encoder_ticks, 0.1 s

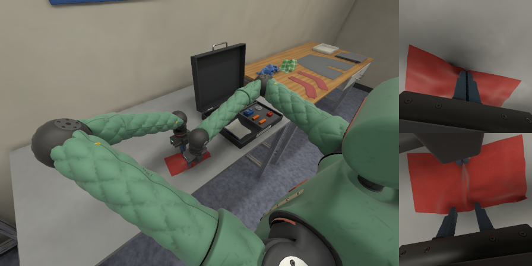R joints 89 24 -100 123 -107 84 -79, 579 61 30, 17 0 -98, 0 -100 0, 36. L joints 108 27 -123 108 -72 65 70, 678 47 15, -17 0 -99, 1 -100 0, 2. Torso joints 598. Base. Camera 144 409 772, 54 -48 -69, -64 -77 4
3063,2326,913,3452,834,3002,1147,36,3274,2357,644,3279,1232,2784,2846,2,598,0,0,2048

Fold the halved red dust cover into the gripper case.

3062,2326,913,3452,834,3001,1147,36,3273,2357,643,3279,1232,2783,2845,0,598,0,0,2048
